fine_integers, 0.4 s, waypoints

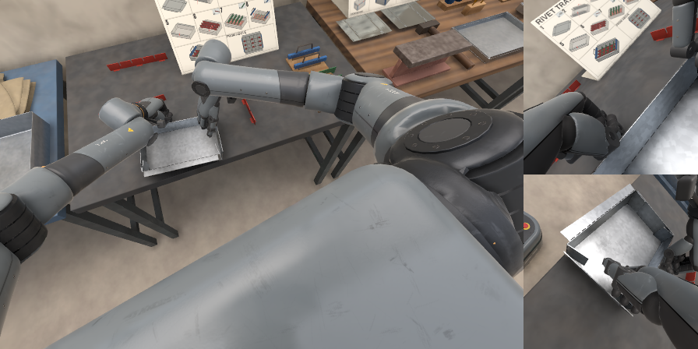R 577 -164 859, 1 -45 -89, 22 87 -44, 0, tips 67 95 79, 27 81 104, 6 83 110, -16 79 105. L 700 11 817, 8 -6 -99, -84 53 -10, 0, tips 37 -66 100, 25 -46 63, 6 -41 64, -13 -38 59. Base. Camera 95 -30 1459, 37 -21 -91, -50 -87 0
57662,-16420,85871,3267,29825,-7122,0,6660,9549,7912,2727,8112,10418,560,8321,11008,-1579,7901,10519,69986,1106,81699,-14981,27098,-1505,0,3730,-6596,9953,2510,-4565,6327,560,-4065,6422,-1303,-3774,5935,0,0,0

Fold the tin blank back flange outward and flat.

57523,-16925,83927,3224,30002,-7994,0,6623,9566,7922,2701,8123,10502,560,10324,11415,-1625,7904,10517,70000,1130,81336,-14791,27049,-1557,0,3748,-6196,10347,2505,-4413,6335,560,-4066,6412,-1335,-3773,5926,-8,1,1
